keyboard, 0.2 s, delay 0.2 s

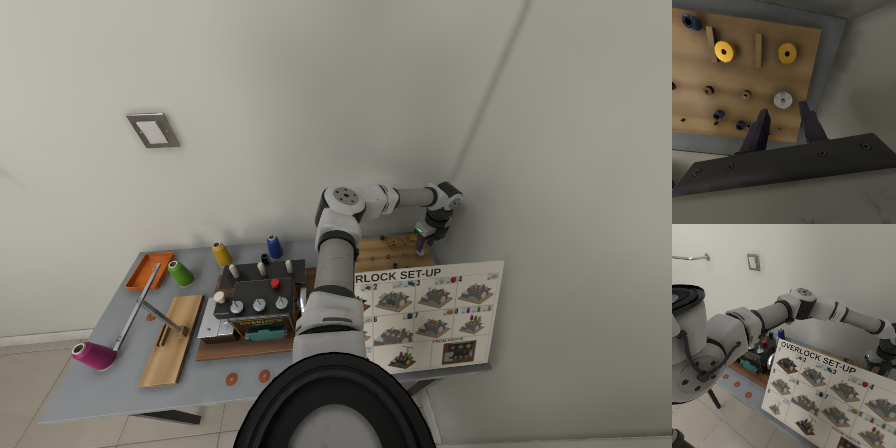R 313 650 519, 0 100 0, 89 0 46, 41. Base. Camera 715, 0 72 69, 100 0 0

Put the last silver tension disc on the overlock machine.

> a1 f14
